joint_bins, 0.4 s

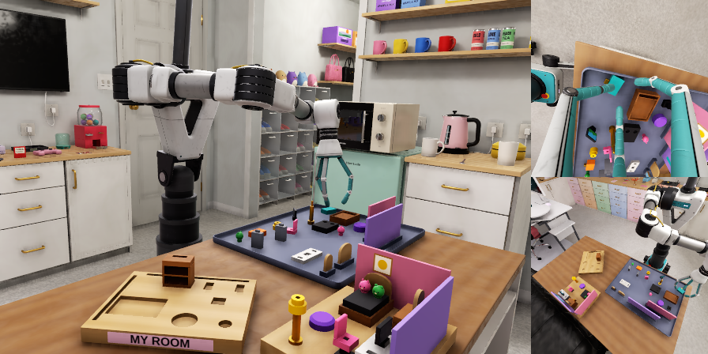R joints 97 -13 -101 94 83 -84 124, 454 269 45, 15 -4 -99, 95 -26 15, 52, tips 0 -17 200, 34 20 199, -34 20 199. Torso joints 268. Base. Camera 1124 -841 374, -64 74 -20, 75 66 3

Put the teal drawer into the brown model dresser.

124 129 125 128 124 132 130 70 128 132 127 128 128 128 128 128 128 128 128 128 128
